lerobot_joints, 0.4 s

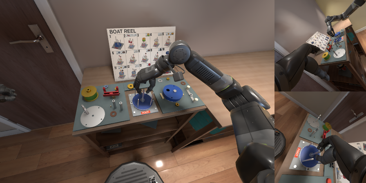R joints 76 49 -51 112 95 -79 -19, 454 -133 99, 0 0 -100, 24 97 0, 20, tips 15 30 124, 23 64 125, 6 64 125, -10 40 66, -21 39 60. L joints 88 100 -71 108 154 -62 -68, 389 345 186, 21 -45 -87, -37 78 -50, 96, tips 15 12 123, 21 -106 124, 4 -106 125, -13 -107 122, -28 -104 102. Torso joints 181. Base. Head -13 40. Camera 157 -18 459, 63 -17 -76, -22 -97 4
{"right_j1.pos": 76.0, "right_j2.pos": 48.6, "right_j3.pos": -51.4, "right_j4.pos": 111.6, "right_j5.pos": 94.6, "right_j6.pos": -79.0, "right_j7.pos": -18.7, "right_grip.pos": 21, "right_thumb_x.pos": 14.9, "right_thumb_y.pos": 29.5, "right_thumb_z.pos": 124.4, "right_index_x.pos": 23.3, "right_index_y.pos": 64.3, "right_index_z.pos": 125.2, "right_middle_x.pos": 6.4, "right_middle_y.pos": 64.2, "right_middle_z.pos": 125.2, "right_ring_x.pos": -9.8, "right_ring_y.pos": 40.5, "right_ring_z.pos": 65.6, "right_little_x.pos": -21.4, "right_little_y.pos": 38.8, "right_little_z.pos": 59.6, "left_j1.pos": 88.3, "left_j2.pos": 99.8, "left_j3.pos": -71.0, "left_j4.pos": 108.5, "left_j5.pos": 153.8, "left_j6.pos": -62.0, "left_j7.pos": -68.3, "left_grip.pos": 100, "left_thumb_x.pos": 15.1, "left_thumb_y.pos": 12.0, "left_thumb_z.pos": 123.1, "left_index_x.pos": 21.1, "left_index_y.pos": -105.7, "left_index_z.pos": 124.2, "left_middle_x.pos": 4.0, "left_middle_y.pos": -106.2, "left_middle_z.pos": 125.3, "left_ring_x.pos": -12.5, "left_ring_y.pos": -106.9, "left_ring_z.pos": 121.6, "left_little_x.pos": -28.1, "left_little_y.pos": -104.4, "left_little_z.pos": 102.2, "t1.pos": 181.0, "forward.pos": 0.0, "left.pos": 0.0, "turn_left.pos": 0.0, "pan.pos": -13.0, "tilt.pos": 40.0}

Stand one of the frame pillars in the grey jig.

{"right_j1.pos": 81.6, "right_j2.pos": 41.8, "right_j3.pos": -50.8, "right_j4.pos": 107.6, "right_j5.pos": 100.0, "right_j6.pos": -85.3, "right_j7.pos": -22.1, "right_grip.pos": 23, "right_thumb_x.pos": 14.9, "right_thumb_y.pos": 28.5, "right_thumb_z.pos": 124.4, "right_index_x.pos": 23.3, "right_index_y.pos": 65.3, "right_index_z.pos": 125.2, "right_middle_x.pos": 6.4, "right_middle_y.pos": 65.2, "right_middle_z.pos": 125.2, "right_ring_x.pos": -9.8, "right_ring_y.pos": 40.5, "right_ring_z.pos": 65.8, "right_little_x.pos": -21.2, "right_little_y.pos": 38.8, "right_little_z.pos": 59.6, "left_j1.pos": 88.2, "left_j2.pos": 99.8, "left_j3.pos": -71.0, "left_j4.pos": 108.4, "left_j5.pos": 153.8, "left_j6.pos": -62.0, "left_j7.pos": -68.3, "left_grip.pos": 100, "left_thumb_x.pos": 15.1, "left_thumb_y.pos": 12.0, "left_thumb_z.pos": 123.1, "left_index_x.pos": 21.1, "left_index_y.pos": -105.7, "left_index_z.pos": 124.2, "left_middle_x.pos": 4.0, "left_middle_y.pos": -106.2, "left_middle_z.pos": 125.3, "left_ring_x.pos": -12.5, "left_ring_y.pos": -106.9, "left_ring_z.pos": 121.6, "left_little_x.pos": -28.1, "left_little_y.pos": -104.4, "left_little_z.pos": 102.2, "t1.pos": 181.0, "forward.pos": -0.1, "left.pos": 0.0, "turn_left.pos": 0.0, "pan.pos": -13.2, "tilt.pos": 39.9}
